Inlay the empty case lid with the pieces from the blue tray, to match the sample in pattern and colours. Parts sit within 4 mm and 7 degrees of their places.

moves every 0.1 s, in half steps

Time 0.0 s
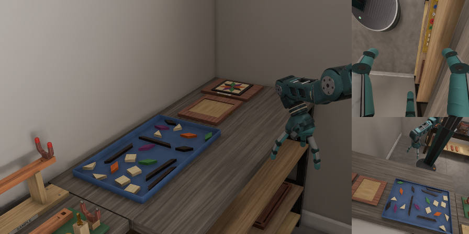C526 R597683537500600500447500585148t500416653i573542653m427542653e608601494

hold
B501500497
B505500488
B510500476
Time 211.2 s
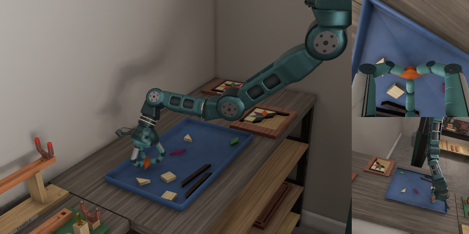C526 R464690548493599510559496581030t500477635i520512636m480512636e540631534

R491486610539472522500
R496482619543468521500
R501478622549466518500
R507472623550464517500
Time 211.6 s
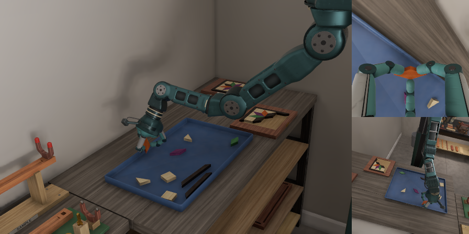C526 R462686574474590536542477588030t500477635i520512636m480512636e544632539

R513470619551462513500
R518466617555460510500t500500501
R524462616559456504500
R534460615562452497500
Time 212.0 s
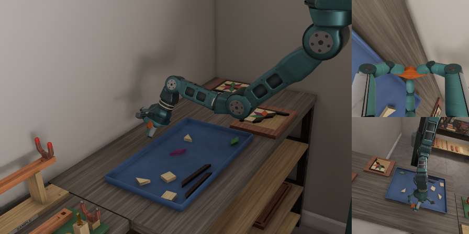C526 R466679600454568556518445582030t500476636i520512636m480512636e550635545

R543460610562450491500t500500499
R553466601563446487500
R565474590562444478500
R574480579560444471500
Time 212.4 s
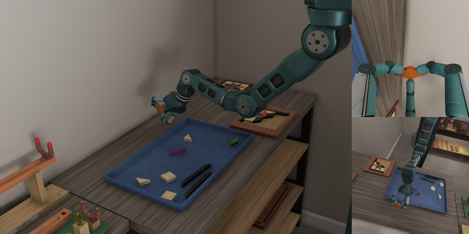C526 R476671622436547561485415550030t500476636i520511636m480512636e559638551

R583490568556444464500t500501500
R593502557551444459500
R602514546545446452500m502498499
R612524537539448447500m502498499
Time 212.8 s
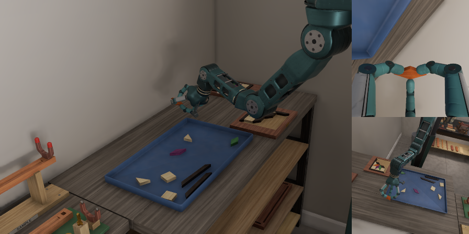C526 R496671634426547549447415502030t500476636i520511636m480512636e568641554

R616528530531450446500m502498499
R618532521522454446500m502498499
R618534515517458448500m502498499
R619536508512462447500m502498499
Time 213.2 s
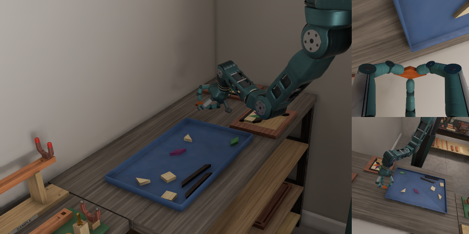C526 R522678639434567534425443466030t500476636i520511636m480512636e577643556

R619534502506464448500m502498499
R620530498502466449500
R621528493499470452500
R621526489495472454500
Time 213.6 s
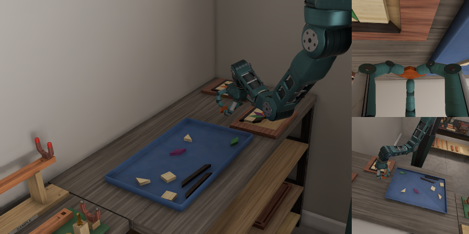C526 R548685638455587522421473445030t500476636i520511636m480512636e583645556

R620522485493472454500
R617518482490474455500
R606514479489478460500
R594510480488480464500
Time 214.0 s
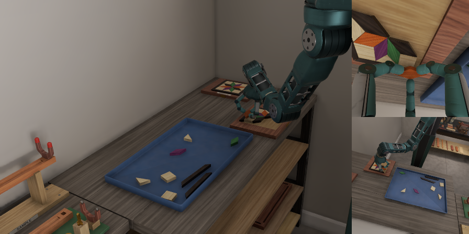C526 R571689635479597511426491433030t500476636i520511636m480512636e588647555

R578510480488484470500
R562510483490488478500
R540512489492492486500i500499500m502498498
R521512494495496491500m502498498
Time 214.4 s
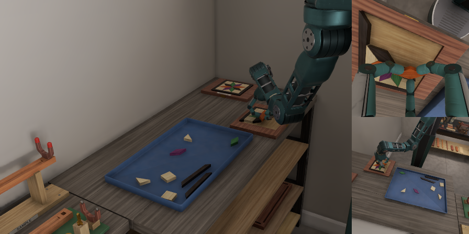C526 R587692630498600501433499426030t500476636i520511636m480512636e591648554

R508508498m502498498
Ri500499500m502498499
Rm502498499
Ri500499500m502498499
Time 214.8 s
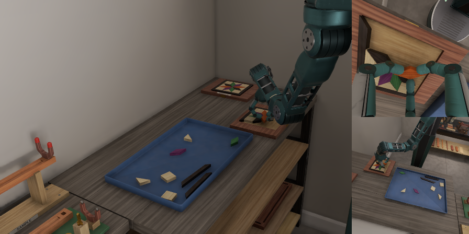C526 R589693630500600500434500425030t500476636i520512636m480512636e591648553

hold
hold
hold
R502502499502498506500
R501504498501496512500
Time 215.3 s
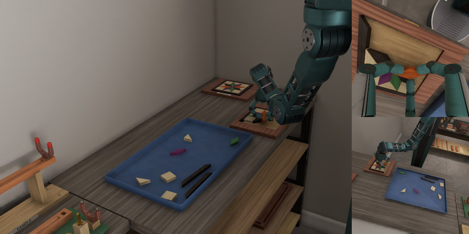C526 R588693630499600501434500425030t500476636i520512636m480512636e591648553

R501506498501498510500
R500506500
R500510500
R498512501
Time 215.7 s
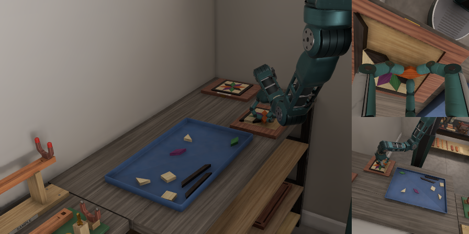C526 R589694630494600501435497424030t500476636i520512636m480512636e593649552

R498510501
R499506502
hold
hold
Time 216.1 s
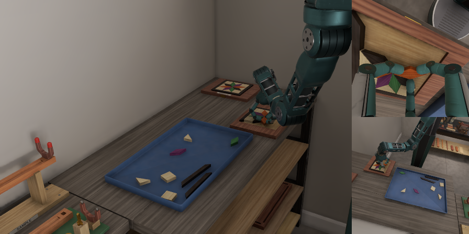C526 R588696630494600501435497424030t500476636i520512637m480512636e593649552

hold
hold
R500500500i500499500m501498499
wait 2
Rm501499500
Rt500499500m501500500
Ri501501500m499501500
Rt500498500i502501500m498501500
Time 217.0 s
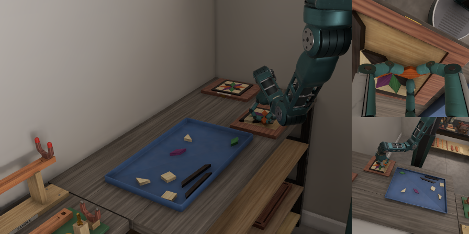C526 R588696630494600501435497424031t500476636i520512637m480512636e593649552

Rt500497500i504502500m497502500
Rt500493500i507504500m493504500
hold
hold
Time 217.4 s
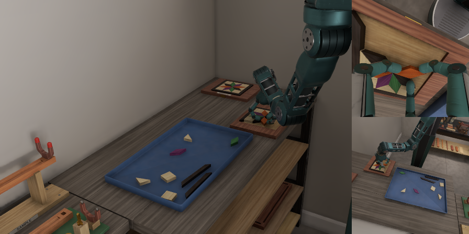C526 R588696630494600501435497424044t500470636i526515637m474515636e593649552

hold
hold
R500498500
R500494500
R494488500
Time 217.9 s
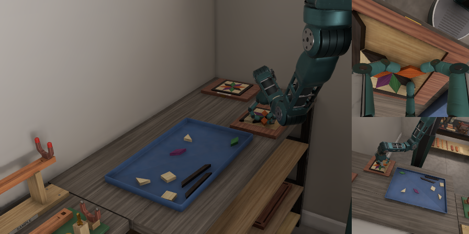C526 R588696630494600501435497424047t500468636i528516637m472516636e593649552

R485482500502498499500
R469480500502494501500
R447482496502492501500
R421484493502488501500
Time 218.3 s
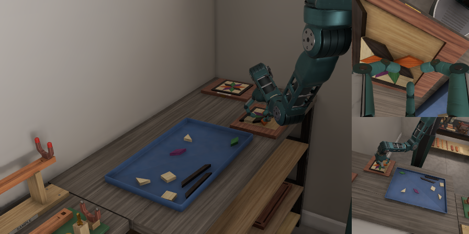C526 R582692630493600502437498422047t500468636i528516637m472516636e590649553

R403486486502484501500
R388488477502482501500
R379490467502482501500
R376490458502480501500
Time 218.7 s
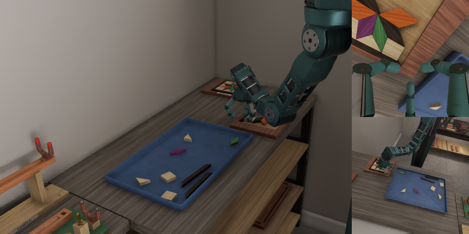C526 R559689626492600504447499415047t500468636i528516637m472516636e582648551

R380492449501480502500
R382494442501480502500
R386496434500480500500
R392496426500480500500
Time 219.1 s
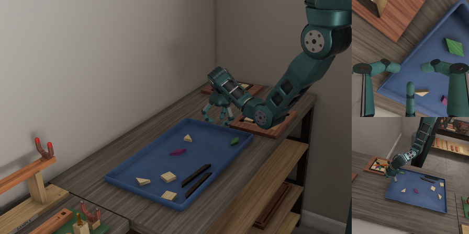C526 R533688614492600503461500408047t500468636i528516637m472516636e572647546

R396496419498480501500
R401498413498480501500
R408502407498480501500
R414504401500480500500
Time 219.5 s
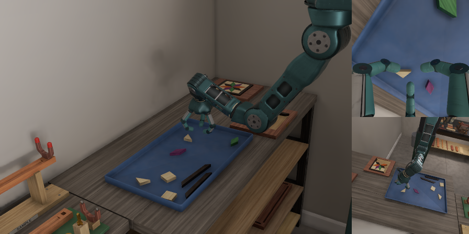C526 R512687595492600502475500403047t500468636i528516637m472516636e564646539

R419504396500480500500
R426506392499480498500
R435506385497480497500
R442508381499480496500
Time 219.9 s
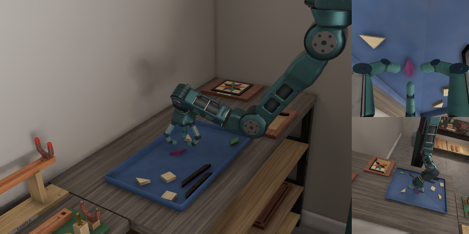C526 R498688575493600501487500401047t500468636i528516637m472516636e557646530

R452510381499480496500
R461512382499480496500
R469512390499482496500
R480510406499484496500
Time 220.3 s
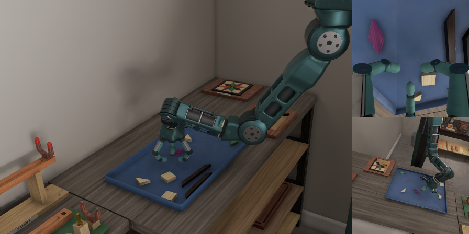C526 R488691550496600500502500400047t500468636i528516637m472516636e554646519

R489510422501486496500
R494510441501490496500
R497508461499494498500
R498504480
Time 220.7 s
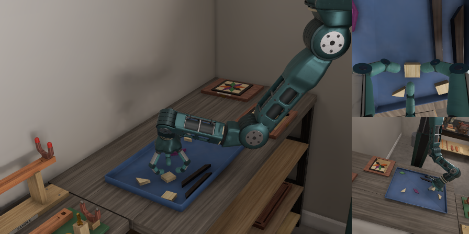C526 R486693534499600501511501401047t500468636i528516637m472516636e553645514

R502502491
hold
R500500500
hold
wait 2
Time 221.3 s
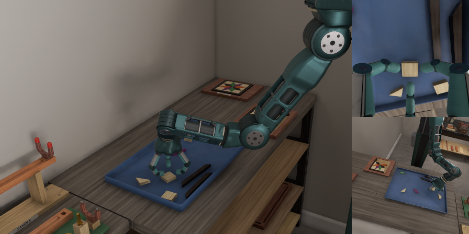C526 R486693533499600500511500401047t500468636i528516637m472516636e553646513

hold
R498512501499498498500
R496524499
R498524499
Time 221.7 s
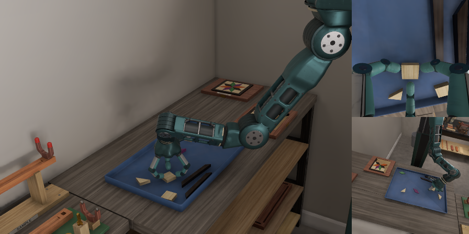C526 R485696533500600500512500401047t500468636i528516637m472516636e553645513

R499518498
R500510500
R500504500
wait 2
Rt500504500i495497500m504498500
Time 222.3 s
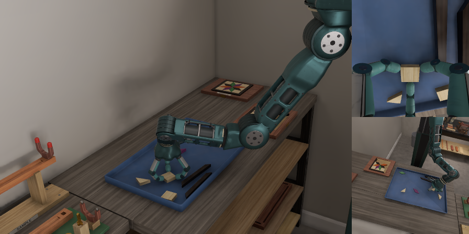C526 R485698533500600500512500401047t500468636i528516637m472516636e553645513

hold
Rm504498500
Ri498499498m501500499
R500502500t500503499i497498498m502499499
hold
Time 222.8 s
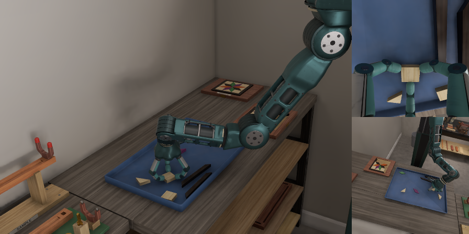C526 R485698533500600500512500401043t500470637i526515637m475515636e553645513

hold
hold
R500486500
R501472504500502500500
R500462523500506500500
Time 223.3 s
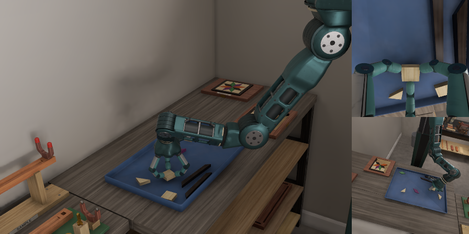C526 R485695533500600500511500401043t500470637i526515637m474515637e553645513

R505464546500510500500
R511476578501516502500
R519490605501520502500
R528496621501524502500
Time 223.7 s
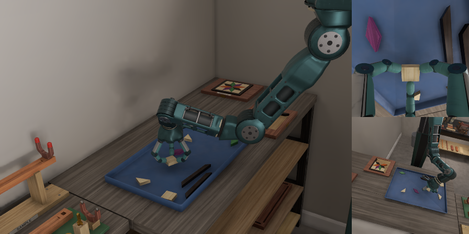C526 R488690551499600500499500400043t500470637i526515637m474515637e552644520

R535496625500526500500
R545498624500528500500
R553496622502528501500
R560496618502526501500
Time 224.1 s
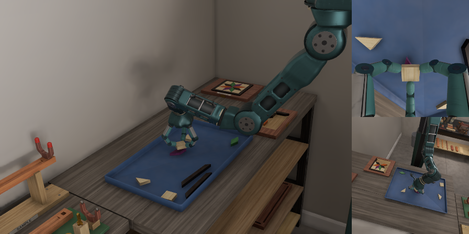C526 R498689578498600501479500402043t500470637i526515637m474515637e554643531

R565496615502526499500
R574498610502528499500
R580500606502526499500
R586500600502526499500
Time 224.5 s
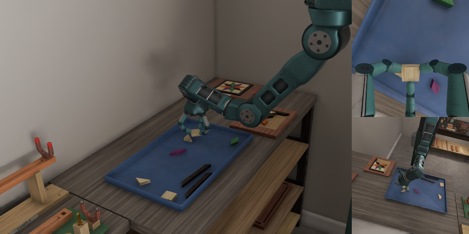C526 R514689601498600501460500408043t500470637i526515637m475515637e559642542

R591498597502526499500
R598498589502526499500
R602500584500526500500
R609500578500526500500
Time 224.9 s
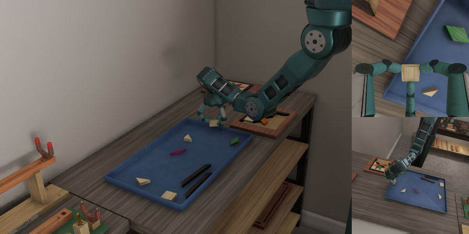C526 R536689620499600501443500418043t500470637i526515637m475515637e566641552

R612500573502526499500
R615502563501526498500
R618502558499526498500
R622500551500526500500
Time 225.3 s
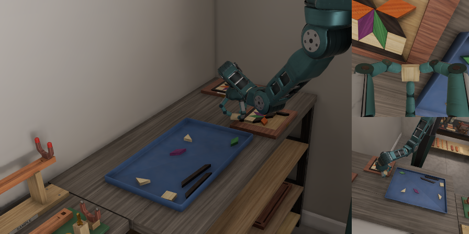C526 R557689632499600501430500428043t500470637i526515637m475515637e575640560

R624500544500524500500
R626502535499524498500
R626502529501526498500
R619504519499524498500
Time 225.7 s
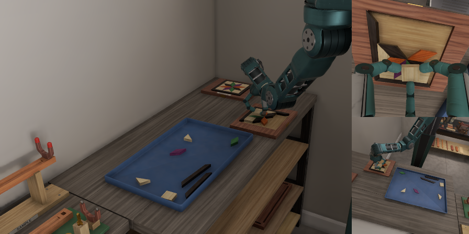C526 R588690640500600501417500445043t500470637i526515637m475515637e587639565

R607504512499520498500
R590504508499516498500
R569504503499514498500
R546508500500510500500
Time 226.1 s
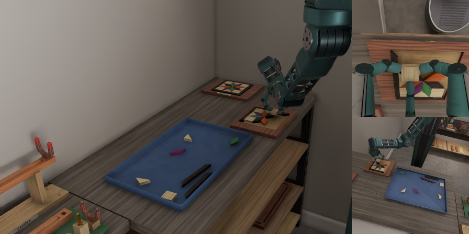C526 R605691641500600500411500455043t500470637i526515637m475515637e595639568

R527510499
R510508499499502498500
hold
hold
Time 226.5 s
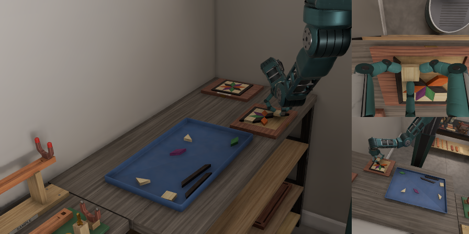C526 R608692641500600500410500456043t500470637i526515637m475515637e596639568

hold
R500500500
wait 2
R499502502504500505500
R499504502505500509500
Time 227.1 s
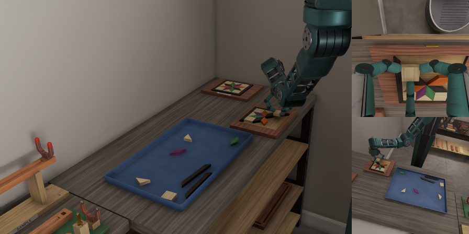C526 R607693642498600502410499456043t500470637i526515637m475515637e596639567

R501506502
R500508500
R500510500
R498510501
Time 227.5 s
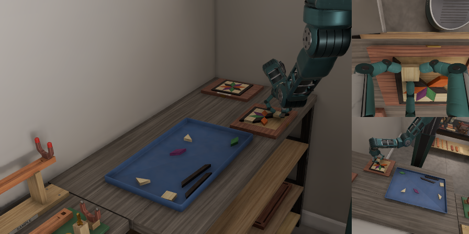C526 R607694642497600502410498456043t500470637i526515637m475515637e597639567

R498508501
R499504502
R499502502
R499502502
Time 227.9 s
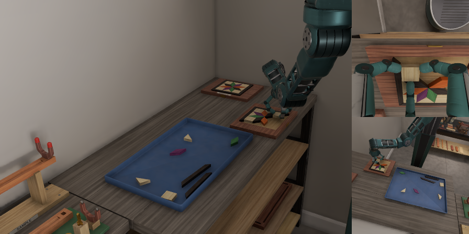C526 R607695642497600502410498456043t500470637i526515637m474515637e597639567

hold
hold
R500502500
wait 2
Rt500501499i499499499m501500499
Rt500500501i499500500m501500500
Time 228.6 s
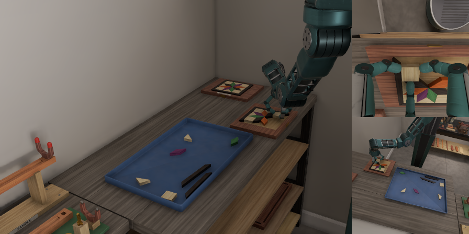C526 R607695642497600502410498456043t500470637i526515637m474515637e597639567

R500500500t500499500i501501500m499501500
Rt500498500i502501500m498501500
Rt500497500i503501500m497502500
Rm498501500
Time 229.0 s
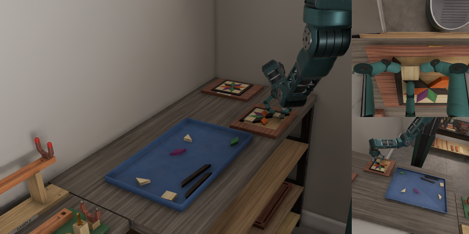C526 R607695642497600502410498456047t500469636i528516637m472516637e597639567

Rt500498501
Rt500498501
R500498500
R500496500t500498501
R500496500t500499500
R500496500t500501500
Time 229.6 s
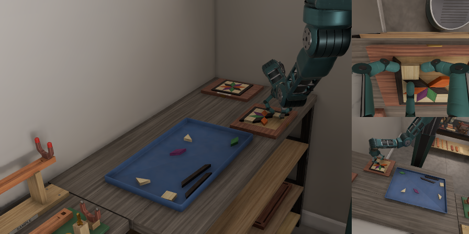C526 R607695642497600502410498456050t500466637i528516637m472516637e597639567

hold
hold
hold
R500496500
R500484500e499484498
